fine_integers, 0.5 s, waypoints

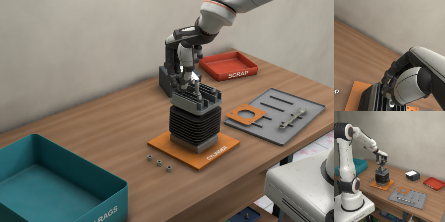R 528 225 209, 0 0 -100, 100 3 0, 4, tips 21 53 177, 34 80 179, 9 78 178, -14 60 79, -31 59 72. Base. Camera -661 964 904, 75 -44 -49, -49 -87 2
52790,22464,20928,-21918,-22505,76,410,2139,5322,17660,3376,7964,17858,861,7760,17835,-1395,6024,7937,-3111,5940,7182,0,0,0

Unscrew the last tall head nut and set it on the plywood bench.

52865,22642,21937,-24820,-19159,-96,1426,2131,4916,17654,3337,8358,17830,862,8445,17779,-1386,5834,8769,-3015,5675,7799,-12,2,-1
